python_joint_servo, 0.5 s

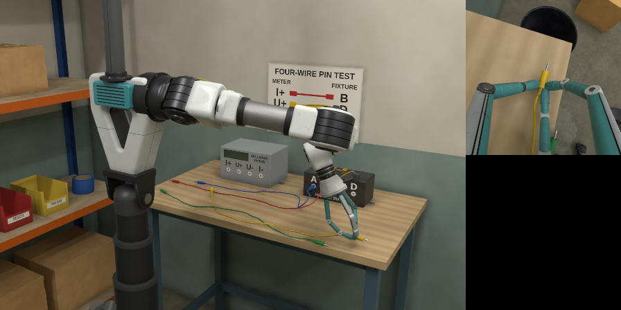R joints 57 81 -78 102 -126 84 42, 390 -571 36, -1 -47 -88, -97 22 -10, 5, tips 0 -13 198, 7 5 198, -2 4 196. Torso joints 461. Base. Camera -990 -990 716, 81 51 -28, 53 -85 0
arm.servo_j([0.990, 1.409, -1.355, 1.778, -2.196, 1.464, 0.733])
arm.gripper.move(0.005)
arm.move_thumb(0.000, -0.013, 0.198)
arm.move_index(0.007, 0.005, 0.198)
arm.move_middle(-0.002, 0.004, 0.196)
torso.move(0.461)
base.move(0.000, 0.000, 0.000)

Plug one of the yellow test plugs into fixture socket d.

arm.servo_j([1.056, 1.396, -1.301, 1.832, -2.224, 1.410, 0.359])
arm.gripper.move(0.016)
arm.move_thumb(0.000, 0.008, 0.191)
arm.move_index(-0.013, -0.013, 0.187)
arm.move_middle(0.012, -0.011, 0.187)
